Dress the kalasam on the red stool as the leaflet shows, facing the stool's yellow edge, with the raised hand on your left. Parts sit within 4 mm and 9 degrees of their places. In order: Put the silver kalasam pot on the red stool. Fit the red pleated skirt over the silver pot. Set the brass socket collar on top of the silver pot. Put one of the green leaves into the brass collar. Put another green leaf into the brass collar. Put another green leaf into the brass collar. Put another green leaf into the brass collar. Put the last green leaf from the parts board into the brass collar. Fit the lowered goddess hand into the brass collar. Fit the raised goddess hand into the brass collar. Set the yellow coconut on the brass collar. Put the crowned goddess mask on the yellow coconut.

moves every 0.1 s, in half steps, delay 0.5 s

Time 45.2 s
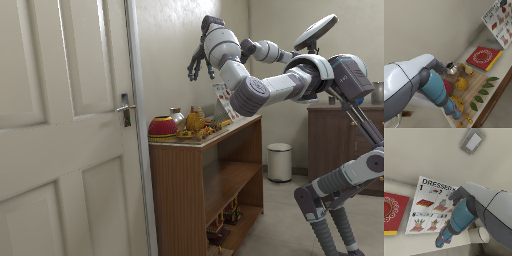C509 R570508750500600500438500579119t521486652i530630654m506630655e686477784 L513496622500600500561500421119t521514652i530370654m506370654e551517519

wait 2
R500496500e496510502 L500502500
R500492500e495516503
R500488500e492514501 Le507492495
R500484500e492510501
R501482498e493504499 Le509488492
R500480500e493500499 L500502500e511486491
R500474500e494496498 Le512484489
R500474500e493494496 Le515482489
R500470497e493490496 Le515480489
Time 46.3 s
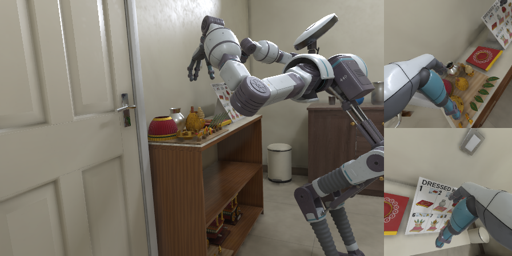C509 R570506750500600500438500579119t521486652i530630654m506630655e685479784 L513497622500600500561499421119t521514652i530370654m506370654e552517519

R498466499e494484495 Le516480487
R500468500e495484496 L500504500e516480487
R500462500e495482496 Le517478486
R500460500e495480496 Le517476486
R500458500e494478495 Le516476487
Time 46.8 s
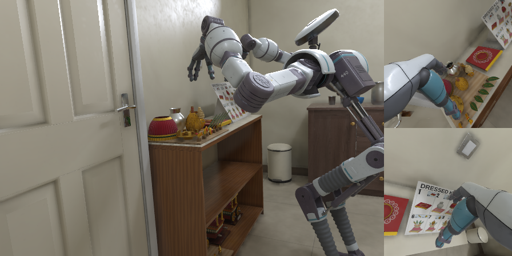C509 R570500750500600500438500579119t521486652i530630654m506630655e683479784 L513497622501600500561499421119t521514652i530370654m506370654e555513516

R500458500e494478495 Le515478489
R500456500e494478495 Le513480490
R500464500e495480496 Le513480490
R500468500e497480495 Le512480492
R500466500502500501500e497478495 Le513478490
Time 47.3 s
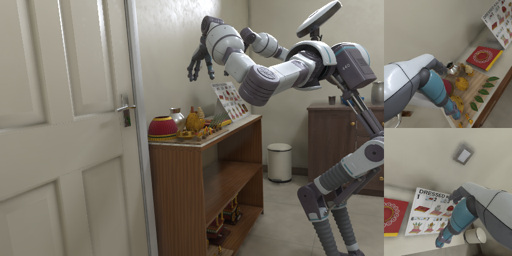C509 R570489750500600500438500579119t521486652i530630654m506630655e681474783 L513497622500600500561500421119t521514652i530370654m506370654e559507512

R500466500e498476496 Le516476490
R500462500e498472493 L498500499e518472489
R500454500e497466492 Le516470490
R500454500e497466492 Le516468490
R500458500e499466492 L500502500e516466487
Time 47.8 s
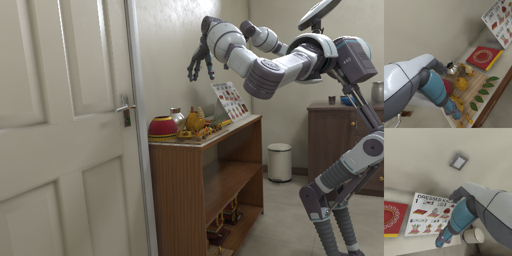C509 R570479750500600500438500579119t521486652i530630654m506630655e680468781 L513497622501600500561499421119t521514652i530370654m506370654e563501510

R500460500e499468492 Le515470489
R501464498e499472492 Le513472490
R501462498e501470490 Le512470492
R500462500e502468488 L500500500e512466489
R500460500e500466487 Le512464489
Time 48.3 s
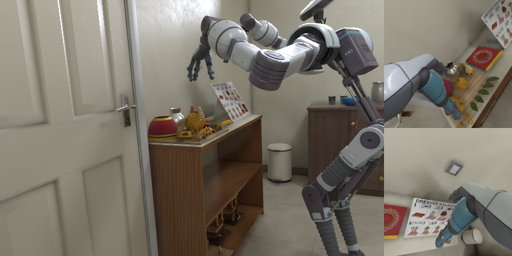C509 R570468750499600500438499579119t521486652i530630654m506630655e679461779 L513497622501600500561499421119t521514652i530370654m506370654e567494507

R500464500e500470487 Le511466491
R500466500e503472487 Le511468491
R500468500e506470484 L498498499e508466491
R500472500e509470484 Le508464491
R500478500e507476485 Le505470491
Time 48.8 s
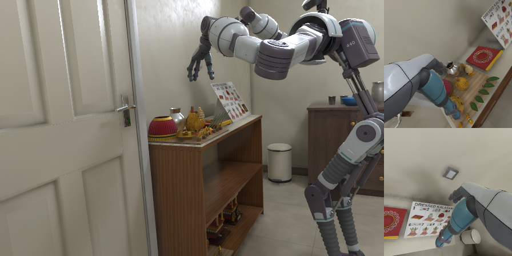C509 R570457750499600500438499579119t521486652i530630654m506630655e680452777 L513497622501600500561500421119t521514652i530370654m506370654e571485504

R500484500e503486487 Le504478493
R499484502e499492489 L500498500e501484496
R499482502e498494490 Le501486496
R500490500e497500492 Le500488497
Re495504490 L500496500
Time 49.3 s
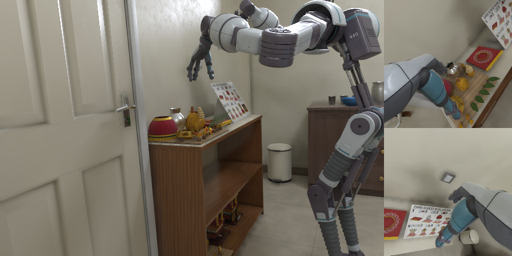C509 R570447750499600500438499579119t521486652i530630654m506630655e681443772 L513497622501600500561500421119t521514652i530370654m506370654e573474501

R500496500500500500500
R499500502e494508495
hold
hold
hold
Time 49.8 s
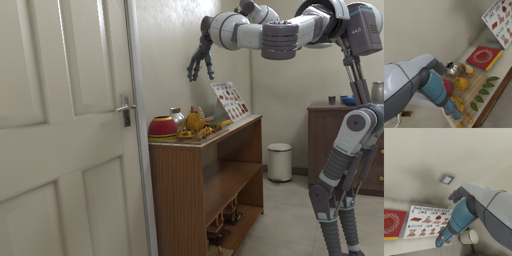C509 R570444750499600500438500579119t521486652i530630654m506630655e681442770 L513497621501600500561499421119t521514652i530370654m506370654e574471500

hold
B501501502
B503506511
B507513524
B511520538
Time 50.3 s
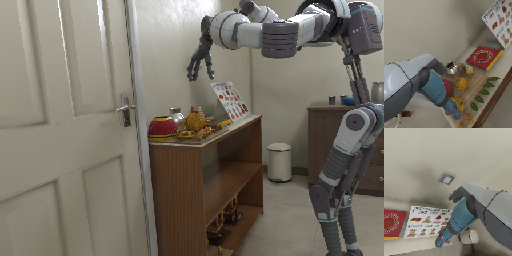C509 R570444750499600500438500579119t521486652i530630654m506630655e680444769 L513497622501600500561500421119t521514652i530370654m506370654e574470500

B514526550
B515531558
R497498495501500498500 B516534563
B517535564
R504496498 B517533562
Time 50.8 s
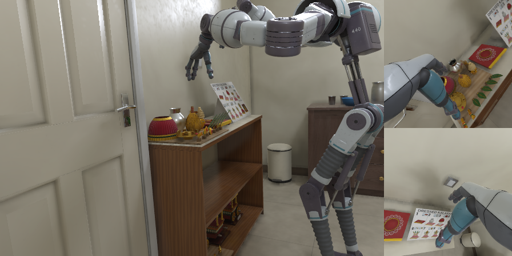C509 R561444745499600499435500576119t521486652i530630654m506630655e673444769 L510496613500600500565500424119t521514652i530370654m506370654e575470495

B515530557
B513525548
B510519536
B506512522
B502505509
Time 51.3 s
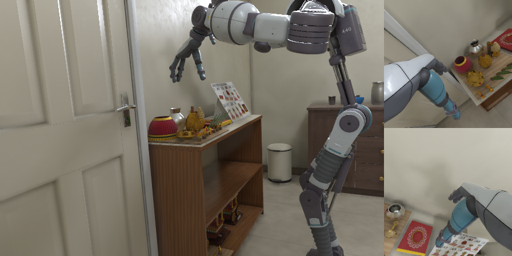C509 R517444707500600500419500559119t521486652i530630654m506630655e624444757 L497497568500600500580500440119t521514652i530370654m506370654e587470469

hold
hold
hold
hold
hold
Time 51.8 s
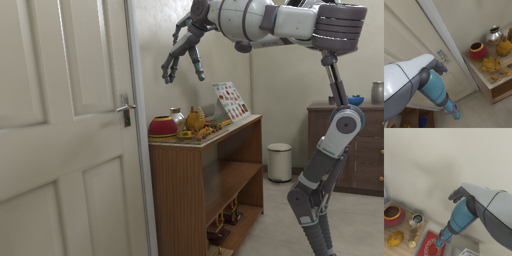C509 R494444679500600500412500548119t521486652i530630654m506630655e589443741 L494497538501600501588500452119t521514652i530370654m506370654e599470452

R498500496
hold
hold
hold
R508500509e515484516 Lt500498501i500502501m500502500
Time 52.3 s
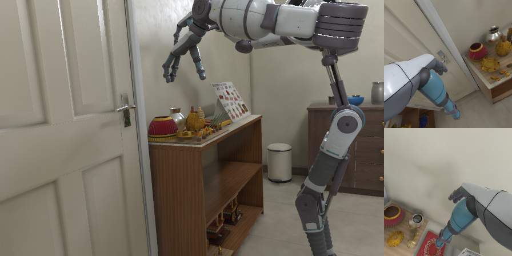C509 R495444680500600500412500548119t521486652i530630654m506630655e589444741 L494496539500600500588500452119t521514652i530370654m506370654e599470451

R520500520e534468534 Lt500495501i500505501m500506500
R540498539e561448555 Lt500492501i500508501m500509500
R558498558e585440567 Lt500490501i500509500m500510500
R568496568e590462567 Lt500490500i500510500m500510500
R571498571e584494559 Li500506500m500504500
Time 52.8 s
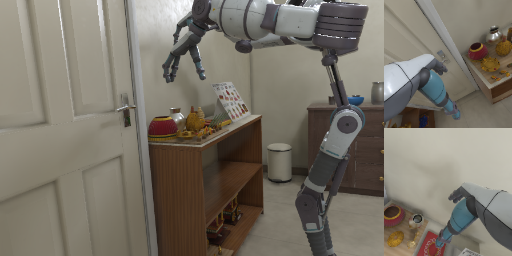C509 R495444680500600500412500548119t521486652i530630654m506630655e589444741 L494496539500600500588500452119t521514652i530370654m506370654e599470451

R568502568e578512553 Lt500492501i500504501m500503500
R566498567e580510548 Lt500499500i500501500
R566500567e581510543 Lt500498500i500503500m500505500
R571496568e584508540 Li500502499
R572502569e587512537 Lt500495500i500502500m500502500
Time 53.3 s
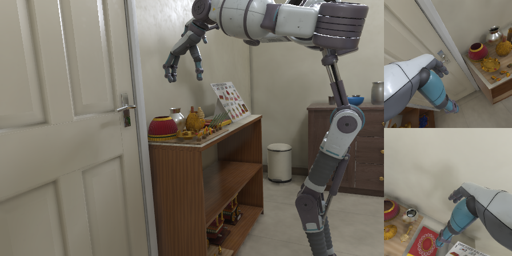C509 R508444693499600500412499548119t521486652i530630654m506630655e606432755 L495496539500600500588500452095t522500653i530384655m506383654e599470451

R569498570e589510534 Lt500480500i500511501m500506500
R567496570e592506528 Lt500498500i500502500m500501500
R567502570e591510525 Lt500506499i500498499
R569498570e597508522 Li500494499
R571502571e601508518
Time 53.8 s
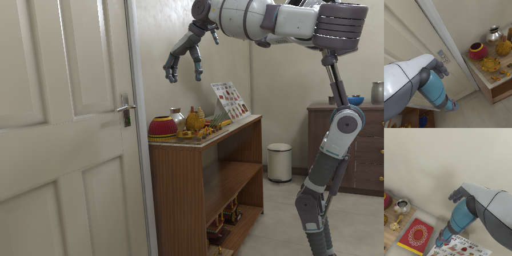C509 R529445713499600500412499548119t521486652i530630654m506630655e633436770 L494497539500600500588500452086t522495653i530389655m506388654e599470451

R572498569 Lt500502500m500499500
R569500570
R568502568
R568498568
R568500568
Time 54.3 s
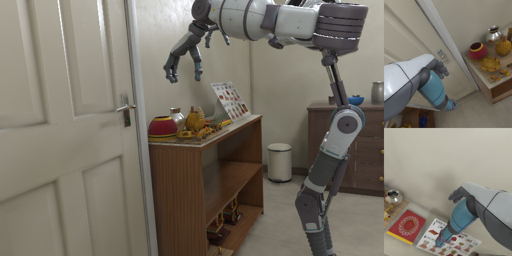C509 R547444732499600500412499547119t521486652i530630654m506630655e659439777 L494496539500600500588500452085t522495653i530389654m506389654e599470451

R569500570
R569498570
R569500570
R569500567
R569500567
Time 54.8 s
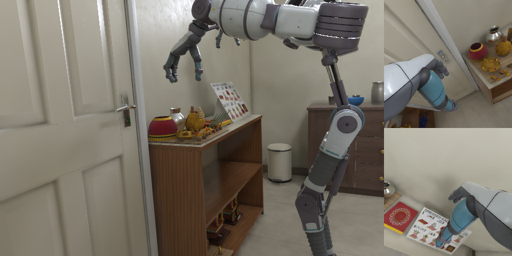C509 R564444749499600500412499547119t521486652i530630654m506630655e680440778 L494496539500600500588500452086t522496653i530389654m506389654e599470451

R565500566
R560500562
R545500546
R529500530
R512500513
